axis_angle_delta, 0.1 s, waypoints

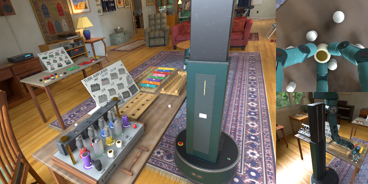R 364 252 22, 26 -2 -97, -88 -43 -22, 22, tips 0 -18 152, 16 9 152, -18 10 152. Base. Camera -1159 -187 627, 73 52 -45, 52 -84 -12

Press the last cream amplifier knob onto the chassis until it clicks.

position: 0.3 0.9 0.0; rotation: -0.06 0.99 -0.10 0.5; gripper: 0.7; thumb: 0.0 0.7 -0.3; index: -1.1 -0.6 -0.5; middle: 1.1 -0.6 -0.5
base: 0.0 0.0 0.0
